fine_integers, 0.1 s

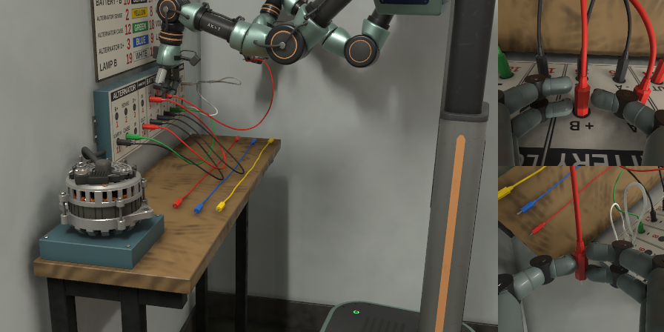R 516 -103 256, 21 44 -87, 28 82 49, 7, tips 0 -12 129, 12 12 130, -12 12 130. L 639 218 189, 15 2 -99, -13 99 0, 16, tips 0 17 129, 12 -16 130, -12 -15 130. Base. Camera -134 1630 501, 34 -89 -30, -93 -35 1
51589,-10301,25636,5000,28664,7367,674,0,-1218,12854,1152,1180,12966,-1151,1153,12995,63920,21841,18942,-2026,29809,86,1553,0,1743,12897,1151,-1557,13029,-1152,-1482,13011,0,0,0

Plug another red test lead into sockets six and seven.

51602,-10307,25646,4999,28662,7376,0,0,368,11751,1151,-112,12254,-1152,-242,12208,64004,21851,18982,-2028,29793,94,1784,0,1784,12898,1151,-1631,13019,-1151,-1633,13011,27,10,-2
